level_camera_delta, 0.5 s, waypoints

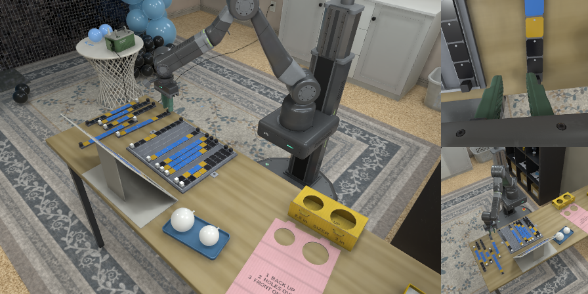R -209 783 1201, 0 100 0, -70 0 72, 27. Base. Camera 841, 1 64 77, 100 -2 0

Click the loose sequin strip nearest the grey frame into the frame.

R492500533500501500500 B500500500
